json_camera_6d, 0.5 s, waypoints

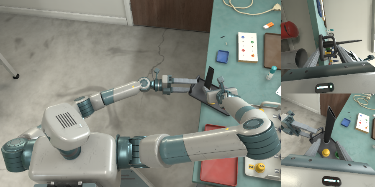R 354 -27 1398, -3 -24 97, 99 -16 -1, 67. L 276 -39 1479, 100 3 -7, -5 -49 -87, 71. Camera 2213, -8 -49 -87
{"right": {"position": [0.354, -0.027, 1.398], "rotation": [-0.162, -0.957, -0.242, 0.986, -0.165, -0.012], "gripper": 0.067}, "left": {"position": [0.276, -0.039, 1.479], "rotation": [0.058, -0.869, 0.491, -0.046, -0.494, -0.868], "gripper": 0.071}}

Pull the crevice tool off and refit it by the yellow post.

{"right": {"position": [0.343, -0.053, 1.463], "rotation": [-0.104, -0.960, -0.261, 0.995, -0.098, -0.035], "gripper": 0.067}, "left": {"position": [0.276, -0.039, 1.480], "rotation": [0.058, -0.870, 0.489, -0.044, -0.492, -0.870], "gripper": 0.061}}
